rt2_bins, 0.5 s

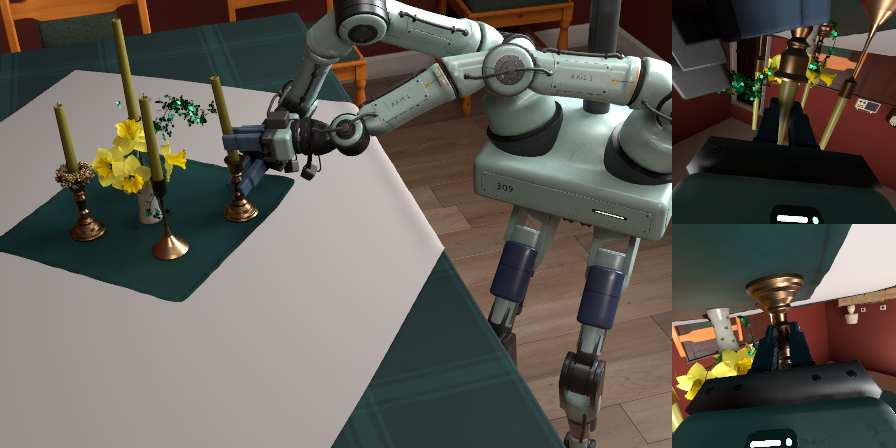R 326 -546 66, 94 -5 -35, 5 100 -1, 19. L 328 -546 170, 34 -94 -10, 94 34 0, 18. Camera 1510 396 1021, -70 -43 -58, -50 87 -4

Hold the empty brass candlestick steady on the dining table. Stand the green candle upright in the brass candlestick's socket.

0 128 128 128 128 128 128 255 126 131 123 116 124 128 255
